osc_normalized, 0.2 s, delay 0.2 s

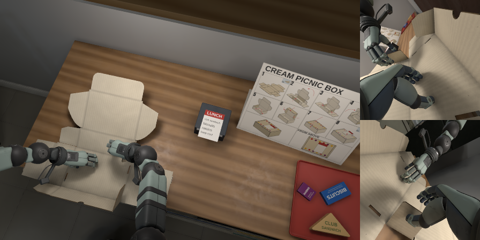R 609 -28 935, 21 15 -97, -2 99 15, 44, tips 14 12 104, 18 68 105, 3 69 106, -10 70 102. L 530 99 874, 1 0 -100, -39 92 -1, 51, tips 13 -9 104, 17 -70 105, 4 -74 105, -11 -76 102. Base. Camera 406 -318 1952, 35 11 -93, 30 -95 0

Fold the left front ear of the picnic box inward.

[-0.193, -0.034, -0.069, -0.053, 0.129, -0.129, -0.17, 0.000, 0.000, 0.000, 0.000, 0.000, 0.000, 0.000, 0.000, 0.000, -0.006, -0.001, 0.000, 0.000, 0.000, 0.000, 0.000, 0.000, 0.000, -0.38, 0.000, 0.000, 0.000, 0.000, 0.000, 0.000, 0.000, 0.000, 0.000, 0.000, 0.000, 0.000, 0.000, 0.000, 0.000]
